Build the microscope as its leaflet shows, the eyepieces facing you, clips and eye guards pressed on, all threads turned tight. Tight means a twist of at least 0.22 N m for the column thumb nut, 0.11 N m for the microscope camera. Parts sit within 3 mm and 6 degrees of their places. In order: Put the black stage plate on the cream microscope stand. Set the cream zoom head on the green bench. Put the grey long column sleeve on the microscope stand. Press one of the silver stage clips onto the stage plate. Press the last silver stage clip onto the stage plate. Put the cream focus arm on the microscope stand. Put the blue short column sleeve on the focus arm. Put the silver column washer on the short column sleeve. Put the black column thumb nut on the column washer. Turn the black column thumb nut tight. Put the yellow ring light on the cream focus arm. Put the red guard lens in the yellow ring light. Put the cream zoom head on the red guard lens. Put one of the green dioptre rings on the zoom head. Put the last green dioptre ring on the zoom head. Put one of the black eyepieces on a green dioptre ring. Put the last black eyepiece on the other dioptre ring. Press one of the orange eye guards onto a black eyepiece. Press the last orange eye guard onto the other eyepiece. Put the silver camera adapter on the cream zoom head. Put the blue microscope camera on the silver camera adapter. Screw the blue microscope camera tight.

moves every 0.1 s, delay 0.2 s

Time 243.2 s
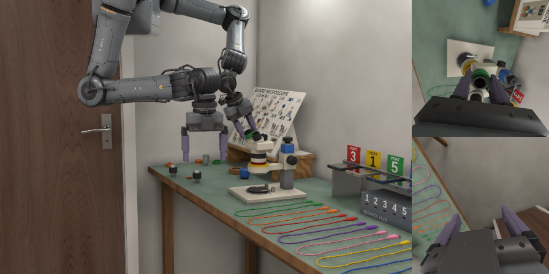C509 R504573600500600500403500477094e424528639 L546576725540591515585458531041e534467772

L501502500500500500500
hold
L500500500
hold
hold
hold
L500500500500500500518
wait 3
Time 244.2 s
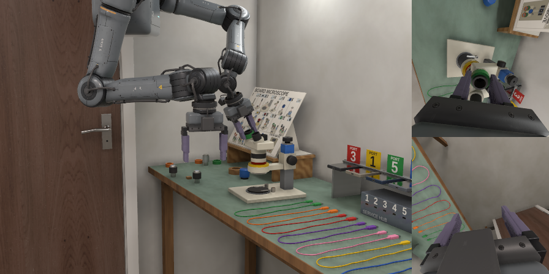C509 R504573600500600500403500477094e424528639 L546576725539591515585458531041e534467772

hold
hold
hold
L497492499
L493481498
L492479508500499500500
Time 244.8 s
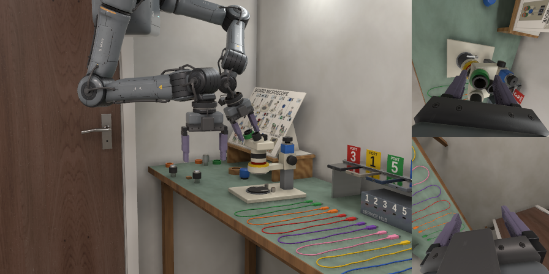C509 R504573600500600500403500477094e424528639 L545575725539591515585458531059e534467772

L492483524499496500500
L491495539497492501500e492490540
L491507547495488501500e485496550
L491513547493485501500e478500553
L490515544493483502500e470509555
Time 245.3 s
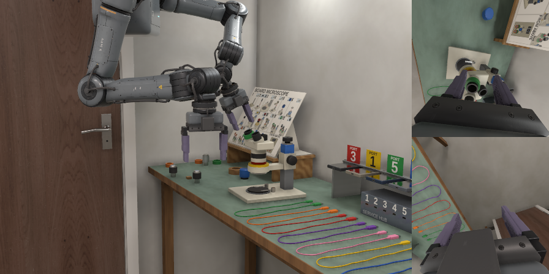C509 R504573600500600500403500477094e424527639 L541568737537592515582460540059e533462783

L491515542493483502500e465510553
L491516542493483501500e466503547
L492515541493483501500e464502541
L492515541494482502500e460506539
L492515541494482502500e462503533
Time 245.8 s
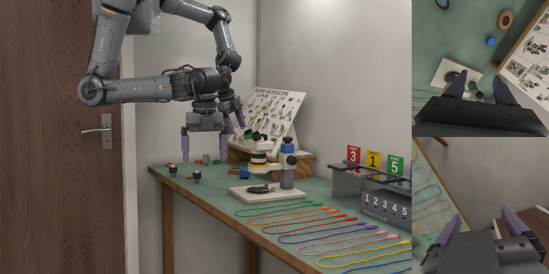C509 R504573600500600500403500477094e424528639 L536577761530594514565469569059e517465811

L491516541494482501500e468498526
L492515541495482501500
L491515541495482502500
L491515542495482502500
L491516542496482502500
